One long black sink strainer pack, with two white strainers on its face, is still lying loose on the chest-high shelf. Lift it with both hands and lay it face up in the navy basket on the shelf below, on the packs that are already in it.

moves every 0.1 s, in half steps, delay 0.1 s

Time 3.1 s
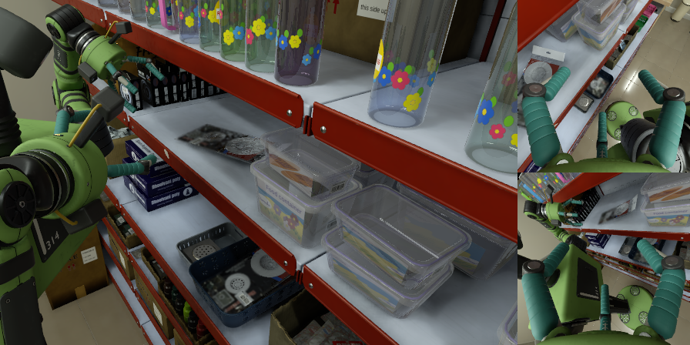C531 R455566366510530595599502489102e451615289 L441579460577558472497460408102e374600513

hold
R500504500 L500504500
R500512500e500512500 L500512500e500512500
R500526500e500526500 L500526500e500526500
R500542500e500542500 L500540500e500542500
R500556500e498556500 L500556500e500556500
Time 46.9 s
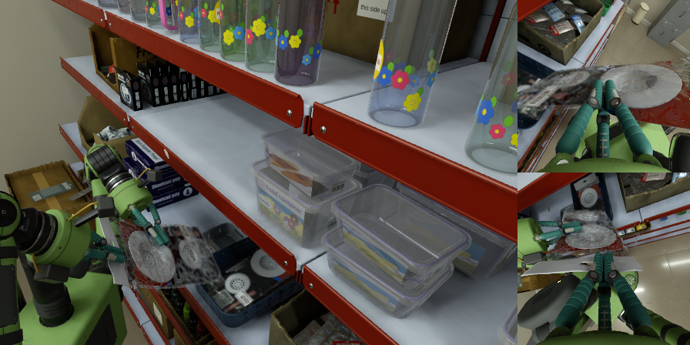C531 R444628380549572549576492436003e427642310 L455647413564552444487435425006e391654499

R500558500e500558502 L500558500e498560500
R500560500e500558500 L500560500e498560500
R500558500e498558502 L500558500e500560500
R500552500e496556506 L500552500e502558498
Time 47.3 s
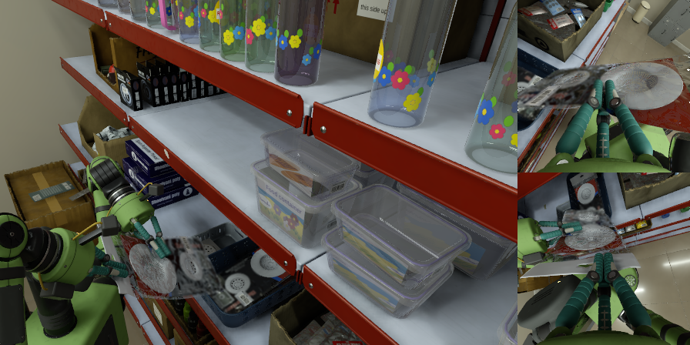C531 R444637380549572549576492436003e428651310 L455656413564552444487435425006e391663499

R500544500e495550508 L500542500e502552496
R500532500e497538508 L500532500e502540496
R500522500 L498522500
hold
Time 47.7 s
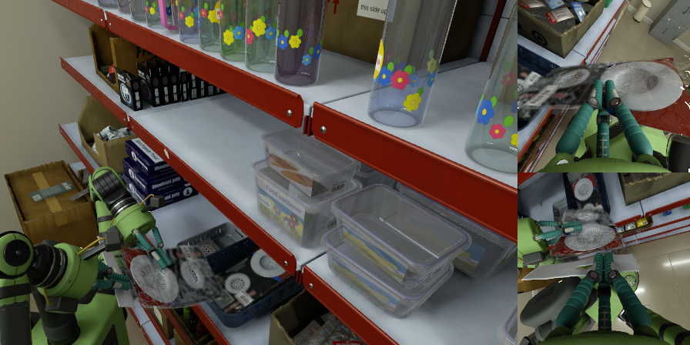C531 R444644380549573549576492436003e427658311 L455663413565552444487435425006e391670499

hold
L500502500
hold
hold
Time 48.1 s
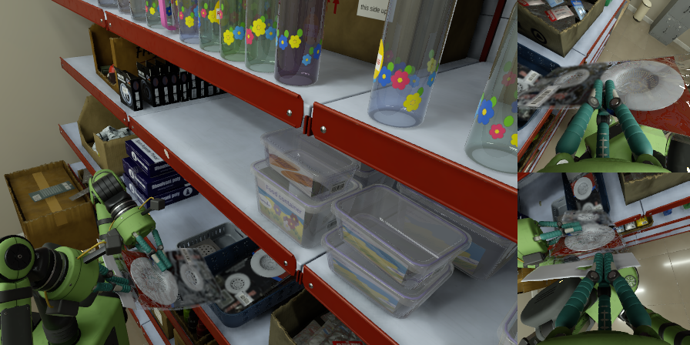C531 R444645380549572549576491436002e427658311 L455663413564552444487435425006e391670499

hold
hold
hold
hold
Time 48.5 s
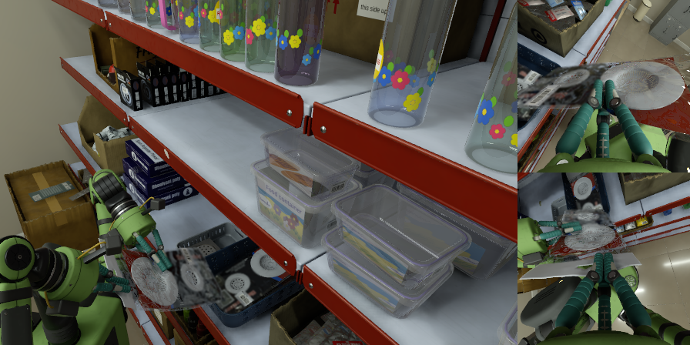C531 R444645380549572549576492436002e427658311 L455663413564552444487435425006e391670499

hold
hold
hold
hold
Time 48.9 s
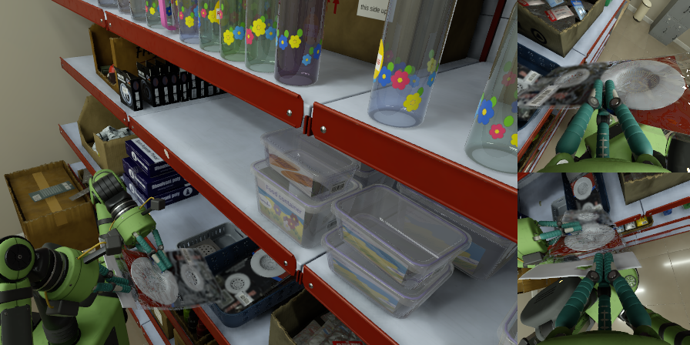C531 R444645380549572549576492436003e427658311 L455663413564552444487435425006e391670499

hold
hold
hold
hold
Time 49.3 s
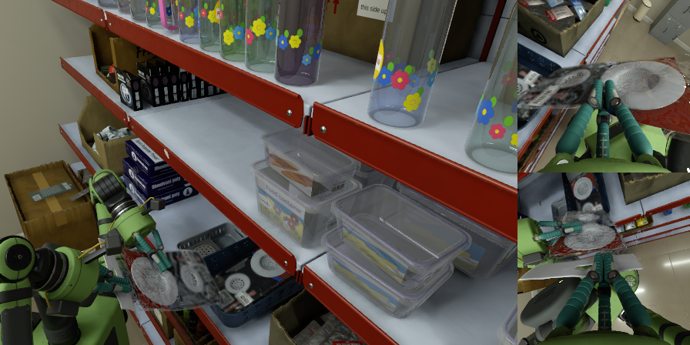C531 R444645380549572549576492436003e427658311 L455663413564552444487435425006e391670499

hold
hold
hold
hold
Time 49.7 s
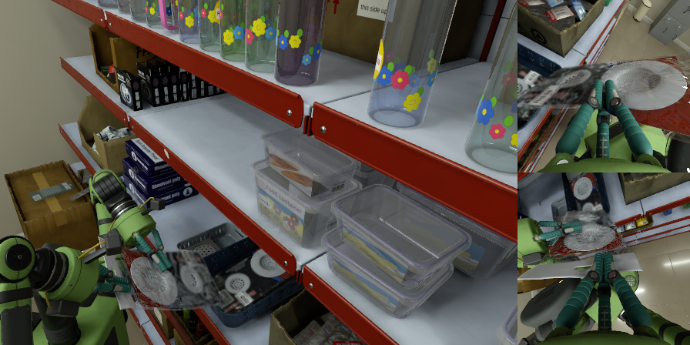C531 R444645380549572549576492436002e427659311 L455663413564552444487435425006e391670499

hold
hold
hold
hold
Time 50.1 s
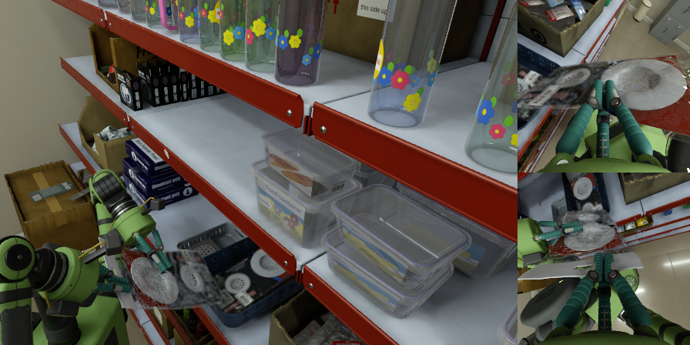C531 R444645380549572549576492436003e427659311 L455663413564552444487435425006e391670499

hold
hold
hold
hold
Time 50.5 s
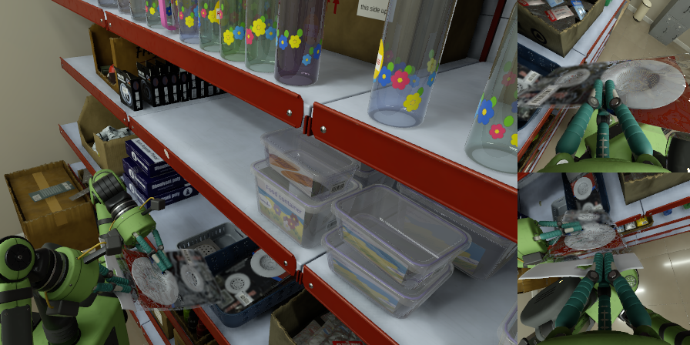C531 R444645380549572549576492436005e427659311 L455663413564552444487435425006e391670499

hold
hold
hold
hold
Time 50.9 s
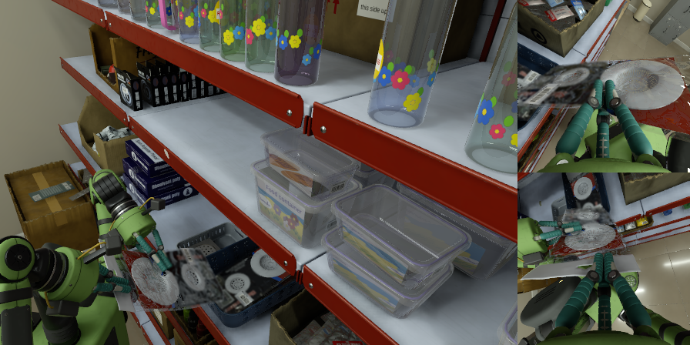C531 R444645380549572549576492436003e427659311 L455664413564552444487435425006e391670499

hold
hold
hold
hold
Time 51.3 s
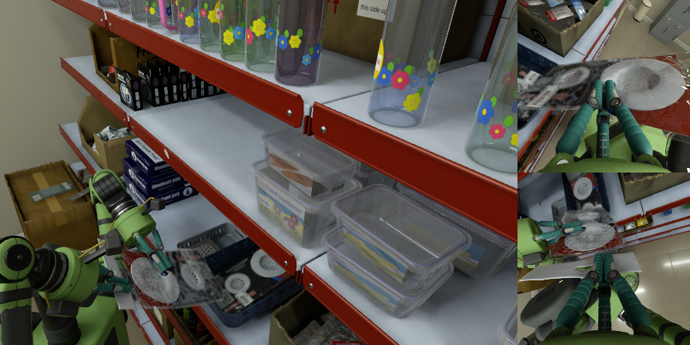C531 R444645380549572549576492436003e427659311 L455663413564552444487435425006e391670499

hold
hold
hold
hold
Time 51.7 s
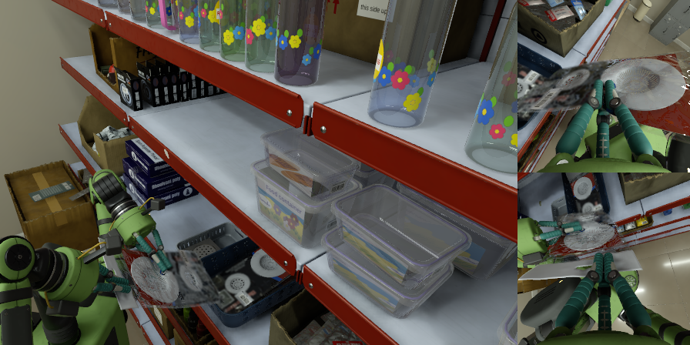C531 R444645380549572549576492436003e427658311 L455664413564552444488435425006e391670499

R504500502 L504500502500500498500
R527508508504496494500 L529502510503498490500
R553516518507494483500 L558504522509496481500
R578534525512492475500 L584510532514494473500
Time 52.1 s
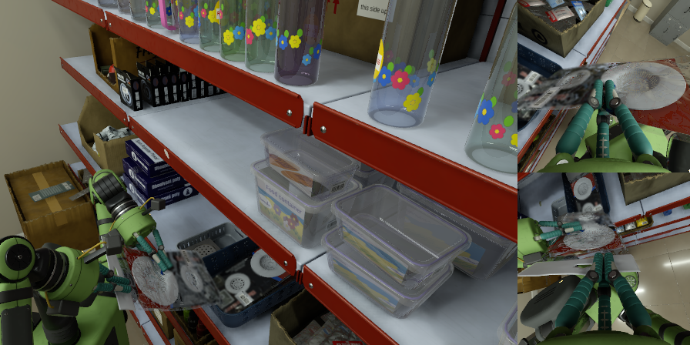C531 R445645381550571549577491436003e429660310 L456664414566551445486436424006e392670499

R588550530516494469500 L599518539518494469500
R588568532520496467500 L601530541520496467500
R582580532522498466500 L599538543522498466500
R578590531524500468500 L593548542522500468500
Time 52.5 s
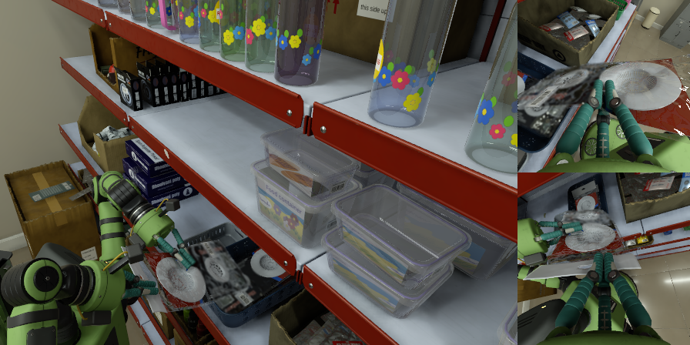C531 R459653385559558556576484437003e436669302 L471667420575544451479446418006e395672501

R572598531524500470500 L587554540522502470500
R567602533524502472500 L579560539522504472500
R563604534522502474500 L573562537522504472500
R559606538522502476500 L569564539522502474500e522524523
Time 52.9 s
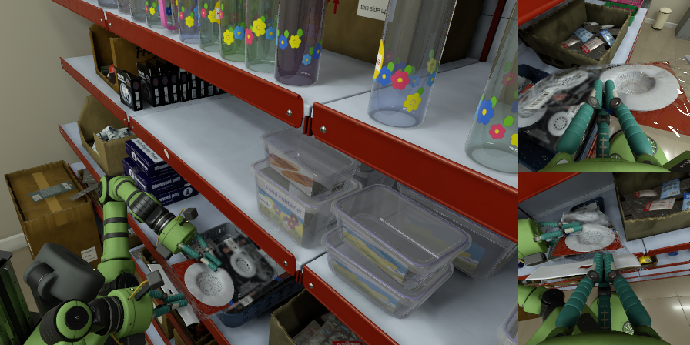C531 R470668390568541562572480434003e442681294 L485675426581538455471460413006e398675505

R559604540521500479500 L565564540522502476500e521522521
R559602542521498481500 L565564544521500479500
R561598548519496481500 L563564548521500481500
R564592554517494483500 L564562554519498483500
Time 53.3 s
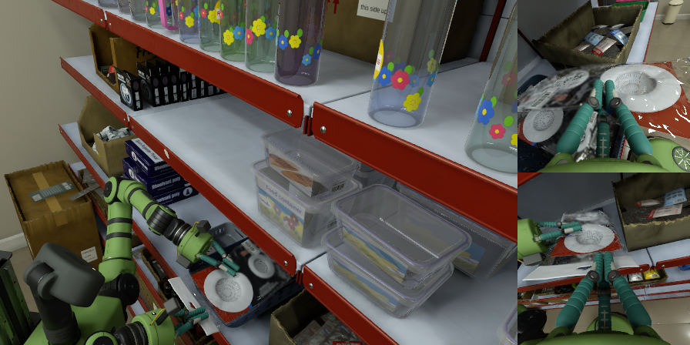C531 R480683396572525565570479431003e449693293 L496684432585532459466474410006e402678508

R568586559517494483500e563590534 L562558560517496485500
R571578567515492485500e561590544 L563554570513492485500
R571570575513492487500e558582554 L562548578511492487500
R566556588509492489500 L558542590509492489500e510550527
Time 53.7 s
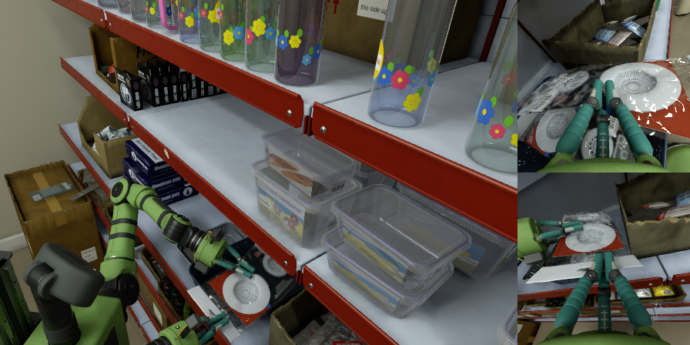C531 R491697405571514569570479432005e459706299 L506693442589528463466485407006e406685512

R559544598 L551534599e489536517
R533526600502502498500 L535524600502500500500e466512502
R509508600498508504500 L517514599498504506500e462524507
R480492590497514508500 L500500588497510508500e469548516
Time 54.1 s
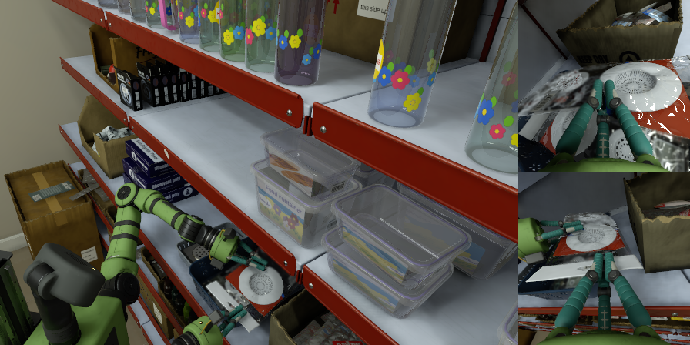C531 R499704420570509571571479433005e467711313 L513699456590527466467489406006e403690514

R461482579495518512500 L485492573495514510500
R448478564493520515500 L476490552495520512500
R441474550495520514500 L468490534495522514500
R452478533495516510500 L471492518497520512500
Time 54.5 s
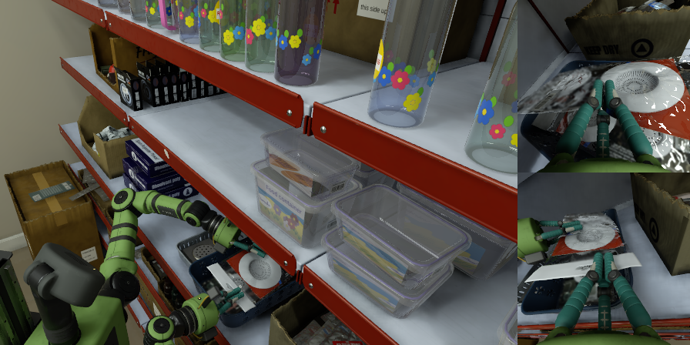C531 R494701432575516564566481427004e470703330 L512698468586530459462484409006e401701518

R469488518
hold
R496500502
L500498498
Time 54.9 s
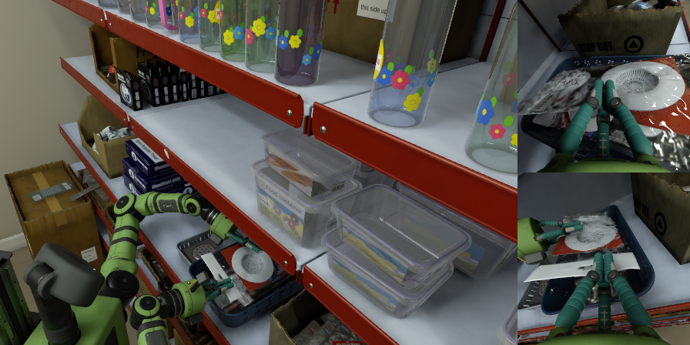C531 R489699435578520559562482424003e469699336 L509697470581534453457481412006e401704519

hold
hold
L500500500
hold
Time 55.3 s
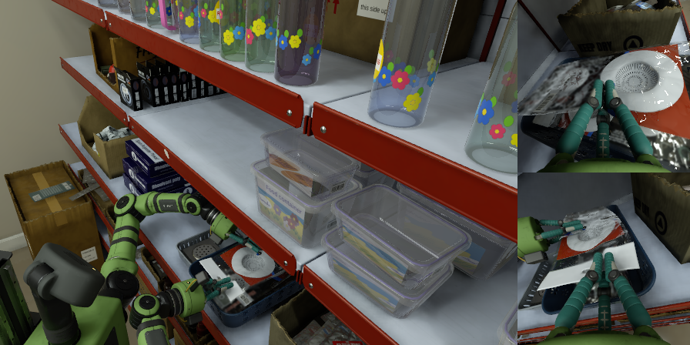C531 R489699435578520560563483424005e469699337 L509697470581534453457481412006e401704519

hold
hold
hold
hold
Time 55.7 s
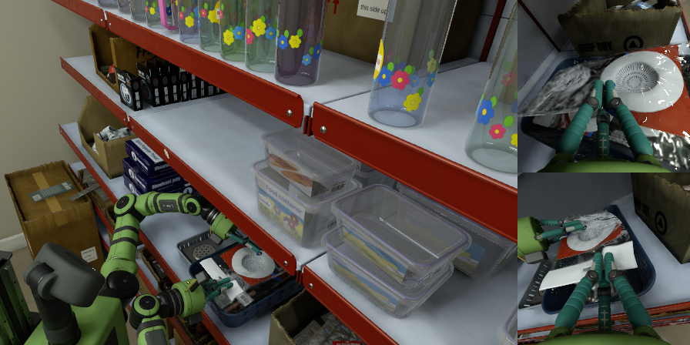C531 R489699435578520560563483424003e469699337 L509697470581534453457481412006e401704519

hold
hold
hold
hold
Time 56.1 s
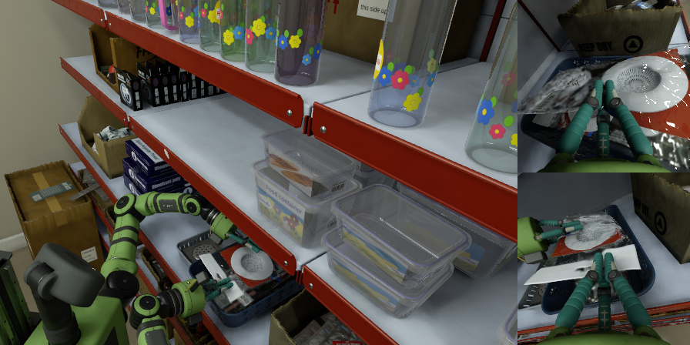C531 R489699435578520559562482424004e469699337 L509697470581534453457481412006e401704519

hold
hold
hold
hold
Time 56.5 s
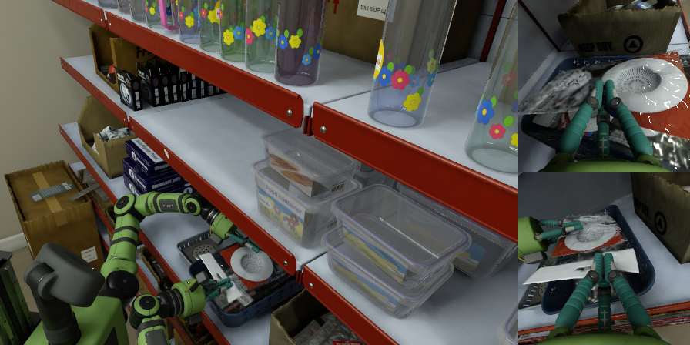C531 R489699435578520559562482424003e469699337 L509697470581534453457481412006e401704519

hold
hold
hold
hold
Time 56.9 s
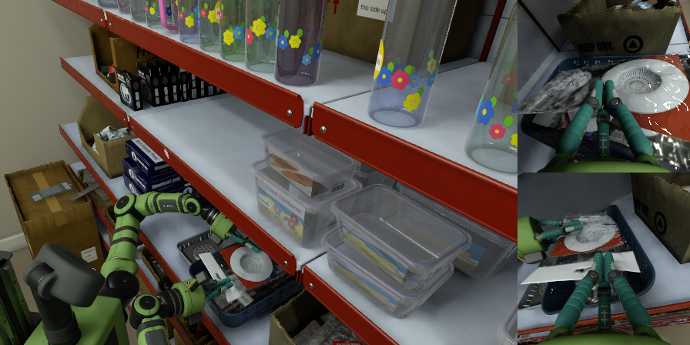C531 R489699435578520559562482424003e469699337 L509697470581534453457481412006e401704519

hold
hold
hold
hold
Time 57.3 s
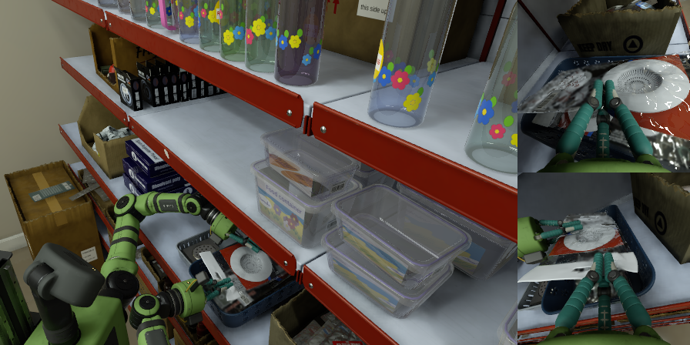C531 R489699435578520559562482424003e469699337 L509697470581534453456481412006e401704519

hold
hold
hold
hold
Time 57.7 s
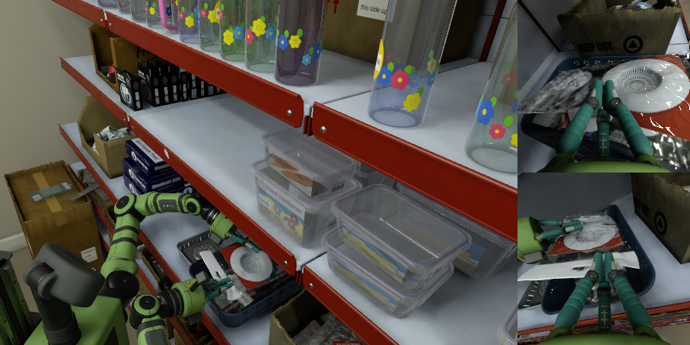C531 R489699435578520559562482424004e469699337 L509697470581534453457481412006e401704519

hold
hold
hold
hold
